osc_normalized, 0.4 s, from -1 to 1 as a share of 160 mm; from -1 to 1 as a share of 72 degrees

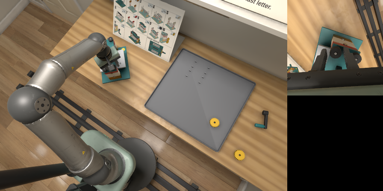R 465 250 140, 0 0 -100, -91 41 0, 38. Base. Camera 267 -207 958, 17 27 -95, 54 -83 -14

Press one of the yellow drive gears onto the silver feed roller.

[-0.012, -0.227, 0.276, 0.033, -0.015, -0.012, 0.31, 0.000, 0.000, 0.000]
